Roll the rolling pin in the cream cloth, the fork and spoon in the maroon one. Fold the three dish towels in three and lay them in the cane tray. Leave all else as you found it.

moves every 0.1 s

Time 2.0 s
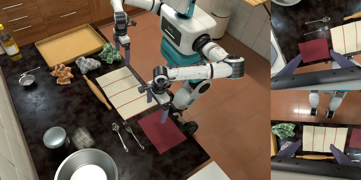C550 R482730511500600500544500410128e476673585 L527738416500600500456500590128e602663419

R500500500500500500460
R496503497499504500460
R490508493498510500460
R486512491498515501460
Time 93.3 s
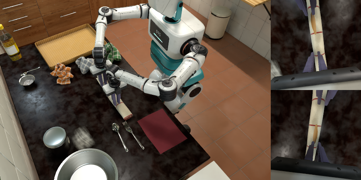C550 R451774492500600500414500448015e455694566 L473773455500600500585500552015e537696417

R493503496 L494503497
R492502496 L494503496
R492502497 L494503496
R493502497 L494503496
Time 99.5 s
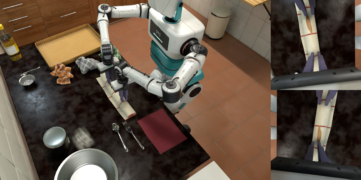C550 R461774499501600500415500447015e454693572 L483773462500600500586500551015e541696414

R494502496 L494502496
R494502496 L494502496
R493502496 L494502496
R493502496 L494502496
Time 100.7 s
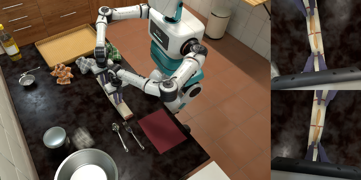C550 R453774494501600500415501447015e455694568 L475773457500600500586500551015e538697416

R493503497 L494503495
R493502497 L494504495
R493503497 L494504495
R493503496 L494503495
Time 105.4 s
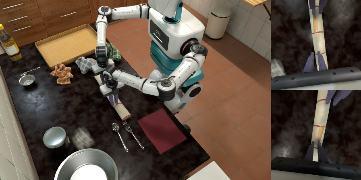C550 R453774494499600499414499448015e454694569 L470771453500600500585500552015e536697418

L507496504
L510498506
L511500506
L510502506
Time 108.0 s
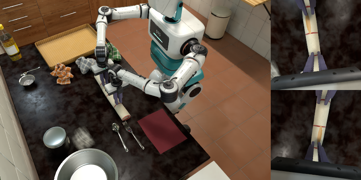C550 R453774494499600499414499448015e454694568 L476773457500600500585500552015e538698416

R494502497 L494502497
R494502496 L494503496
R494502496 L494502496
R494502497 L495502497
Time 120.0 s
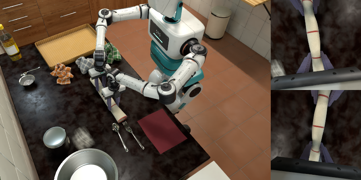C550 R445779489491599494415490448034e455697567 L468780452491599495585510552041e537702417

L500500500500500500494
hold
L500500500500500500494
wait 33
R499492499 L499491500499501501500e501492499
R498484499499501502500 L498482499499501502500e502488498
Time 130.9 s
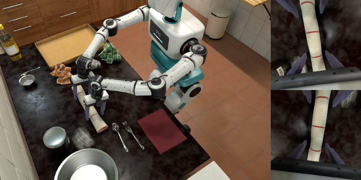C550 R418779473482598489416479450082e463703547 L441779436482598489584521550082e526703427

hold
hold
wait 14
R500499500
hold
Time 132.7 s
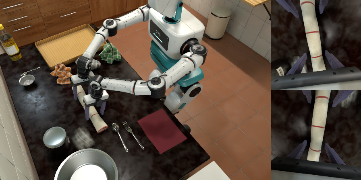C550 R418779473482598489416479450082e463703547 L441779436482598489584521550082e526703427

R501489501 L501489501
R504472502 L504469502
R506461504 L507459503
R508464506500500499500 L508467503
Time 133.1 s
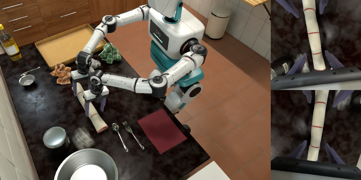C550 R420768474482598489416479450082e461697550 L443768437482598489584521550082e527698425

R508471511501500498500 L511480499501500498500e507487494
R507475519502500497500 L515487493502501497500e508490492
R504478529502500497500 L519491485502501497500e514493488
R502481538502500497500 L523494478502500497500
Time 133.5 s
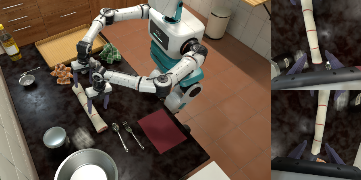C550 R423757482485598491416482449082e458690559 L449761434485598491585518550082e532694421

R501483543502500496500 L525495474502500497500
R501484546503500496500 L525496473502501497500
R502487546503500497500 L524498476502501496500
R503490544502500497500 L523499479502500496500
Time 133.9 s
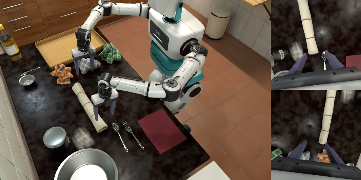C550 R424750501489599493415487449082e454686577 L460759422489599494586512550082e541694414

R503492542502500496500 L521500482502500497500
R504493541503500496500e500494533 L519501484501501497500
R505493540503500497500 L519502485501501497500
R506494540502500497500 L519503486502501497500
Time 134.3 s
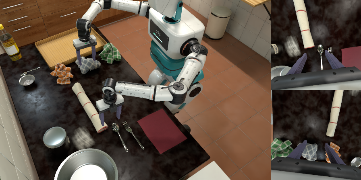C550 R425746520494600496415493449082e454684593 L468759415494600496587507549082e548694410

R507495541502500497500 L518504487502501497500
R506495541502500497500 L517505488501501497500
R507496541502500497500 L517506489501501497500
R508498542502500497500 L516507489502501497500
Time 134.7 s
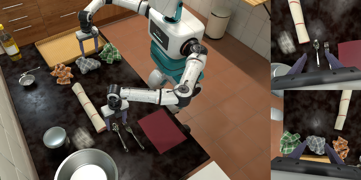C550 R429744538498600498414497448082e456684609 L476761409498600499588502548082e553695408

R506499532502500497500 L512505492
R503500515
R501500503
hold
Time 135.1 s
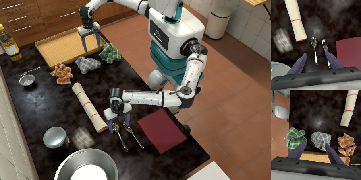C550 R431744546500600500414500448082e459685616 L479763407499600500588500547082e555696407

L500500500
L500504499500500499460
L500512496500501499460
Re500501500 L500517495500502500460e499503500
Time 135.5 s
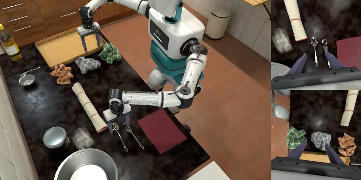C550 R430744546500600500414500448082e459685616 L479765407500600500588499547081e554697407

L500518495500502500460
L499517496499501500473
L500518497499501500500
L500518498500501500500
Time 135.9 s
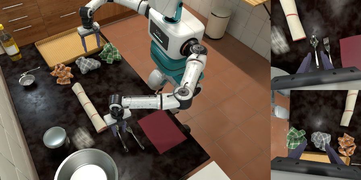C550 R430744546500600500414500448082e459685615 L479773405501600500589500545042e554699407

L501518498500501500500
L500518499
L500518499
L500513499
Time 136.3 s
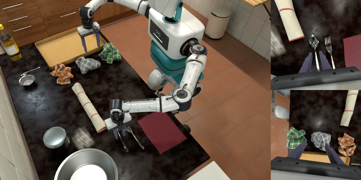C550 R430744546500600500414500448082e459685615 L479781404501600500590499544032e553703408

L501506499
hold
L500500500
hold
L500500500500500500468
L500500500
hold
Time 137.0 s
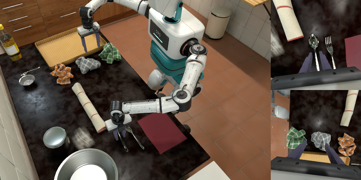C550 R430744546500600500414500448082e459685615 L479783404501600500590500544032e553704408

hold
hold
hold
hold
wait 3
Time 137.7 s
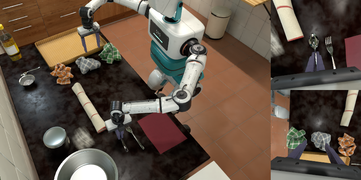C550 R430744546500600500414500448082e459685615 L479783404501600500590500544006e553704408

L503485501
L507471502
L511476502500499501500
L515490502e516492494
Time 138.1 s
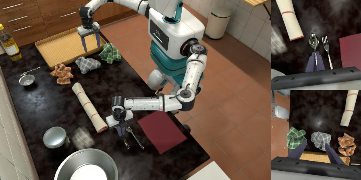C550 R430744546500600500414500448082e459685615 L482774405500600499590501545006e557701406

L519497503501499500500
L523499505501498500500
L528500506
L532500506501499499500
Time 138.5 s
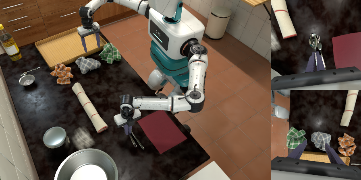C550 R430744546500600500414500448082e459686615 L492774406499600500589501546006e568699403

L534500506501498499500
L536500506
L537500506500498500500
L537499507
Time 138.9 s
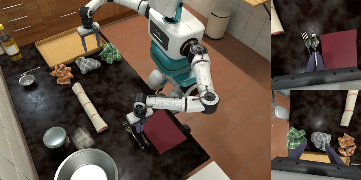C550 R430744546500600500414500448082e459686615 L508774409499600500587501549006e583700401

L536499507500499499500
L535500507501498499500
L533501506501498499500
L531501506
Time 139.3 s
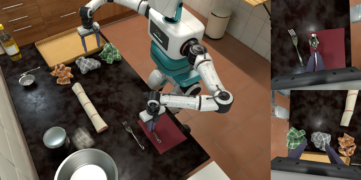C550 R430744546500600500414500448082e459686615 L524774412499600500586500551006e598700403

L526503506500499499500
L522508505
L519518504
L517525504
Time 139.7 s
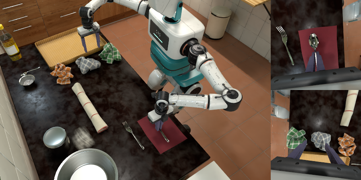C550 R430744546500600500414500448082e459686615 L534778414500600500586500552006e608700405

L510518502
L503506501
hold
hold
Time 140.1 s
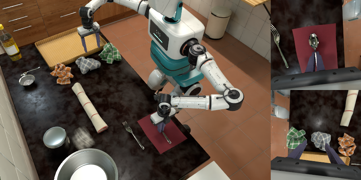C550 R430744546500600500414500448082e459686615 L537782414500600500586500552006e610700406

L499495499500500501526
L499491499
L500490500
L500490500
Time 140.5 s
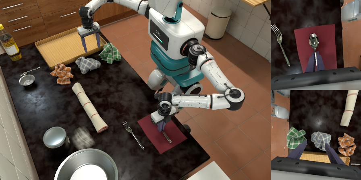C550 R430744546500600500414500448082e459686615 L536779414500600500586500552014e610700406

L500490500
L500490500
L500490500
L500491500
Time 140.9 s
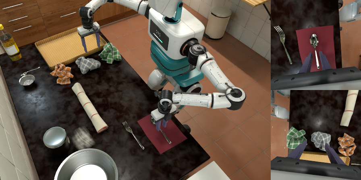C550 R430744546500600500414500448082e459686615 L536775414499600500586500552032e611700407

L500494500
L500498500
hold
hold
L484496497500499500500
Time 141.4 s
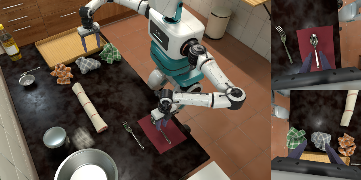C550 R430744546500600500414500448082e459686615 L536773414499600500586500552032e611699407

L468492494e467498488
L463493493500499499500e462497488
L464496493500498500500e463498491
R500500500 L465497493e465499493
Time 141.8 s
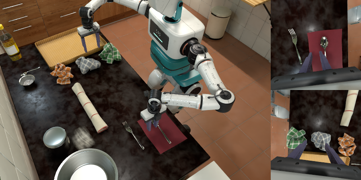C550 R430744546500600500414500448082e459685615 L522771412500600500584500554032e596699402

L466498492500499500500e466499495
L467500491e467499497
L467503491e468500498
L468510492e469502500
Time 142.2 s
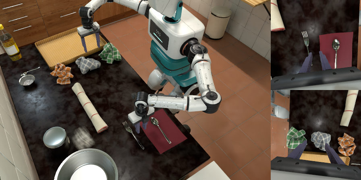C550 R430744546500600500414500448082e459685615 L508770408501600501584499554032e581698401

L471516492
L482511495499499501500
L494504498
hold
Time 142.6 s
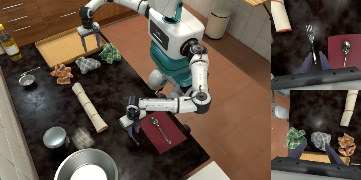C550 R430744546500600500414500448082e459685615 L498775406500600500583500555032e573700402

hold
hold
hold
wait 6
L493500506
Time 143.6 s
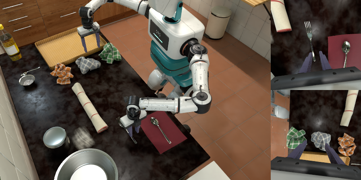C550 R430744546500600500414500448082e459685615 L498775406500600500583500555032e573700402

L486500512
L484501513
L486501511500501500500
L489502509
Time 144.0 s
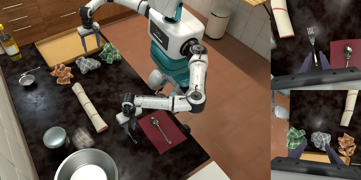C550 R430744546500600500414500448082e459685615 L493775410500600500584500555032e567700403

L491503507
L494505506
L496508504
L497513502
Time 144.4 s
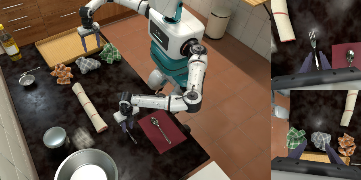C550 R430744546500600500414500448082e459685615 L490778414500600500584500554032e563701404

L497516502
L499511501
hold
hold
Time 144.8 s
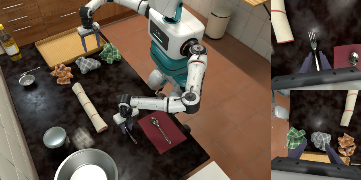C550 R430744546500600500414500448082e459685615 L489782414500600500584500554032e563703404

hold
L500500500500500500468
hold
hold
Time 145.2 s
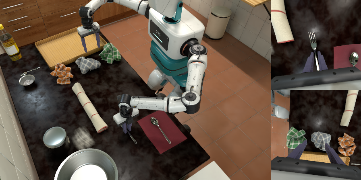C550 R430744546500600500414500448082e459685615 L489782414500600500584500554008e563703404

hold
hold
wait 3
L504485500
L508472500e509486497
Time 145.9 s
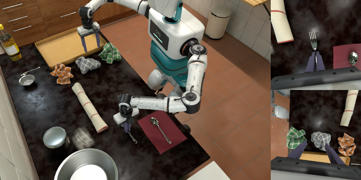C550 R430744546500600500414500448082e459685615 L490780414500600500584500554006e563702404

L513476500
L517488501
L522495501
L526497500501501500500
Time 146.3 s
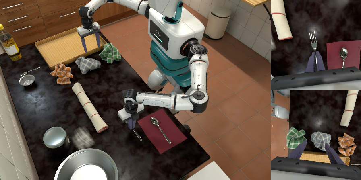C550 R430744546500600500414500448082e459685615 L497773414500600500584500554006e571699402

L531498500
L534498500500501499500
L536498501
L537499501
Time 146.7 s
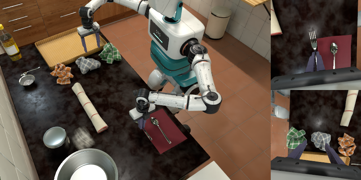C550 R430744546500600500414500448082e459685615 L511772414500600500585500553006e585699401

L537499501501501500500
L536499501
L533500501500501499500
L529502501
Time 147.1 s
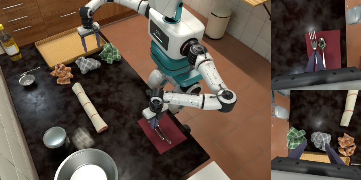C550 R430744546500600500414500448082e459685615 L527772414500600500585500552006e602699404

L525511502
L521518502
L513514501
hold
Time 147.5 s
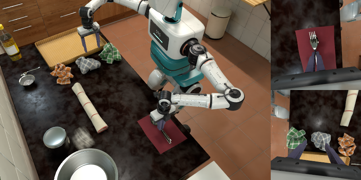C550 R430744546500600500414500448082e459685615 L536777415500600500586500552006e610700406

hold
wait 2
L500500500
L500501500
L500502500
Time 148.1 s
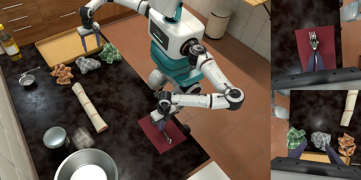C550 R430744546500600500414500448082e459685615 L536777415500600500585500552006e610700406

L500503500
L500503500
L501503500
L501503500500500501500
